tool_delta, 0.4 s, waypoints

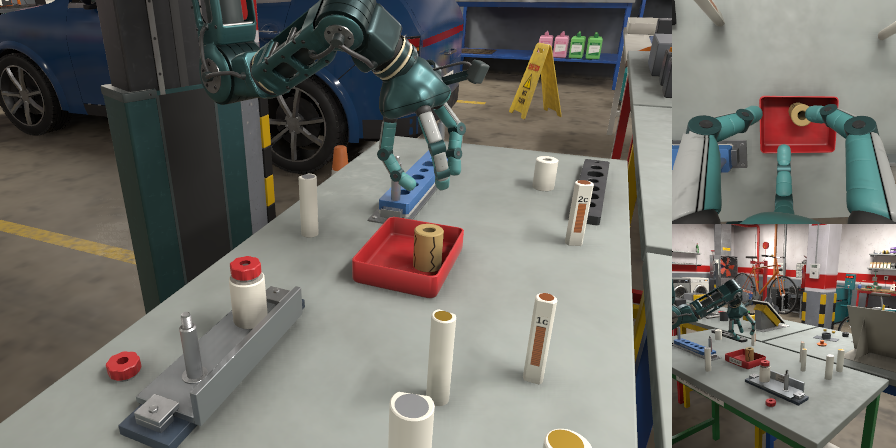R 132 266 730, 28 94 -17, -79 12 -60, 58, tips 0 -38 153, 33 19 152, -32 19 152. Base. Camera 1246, -1 42 91, 100 2 0

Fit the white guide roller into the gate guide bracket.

R462336505520504473501t500500500i500500500m500500500
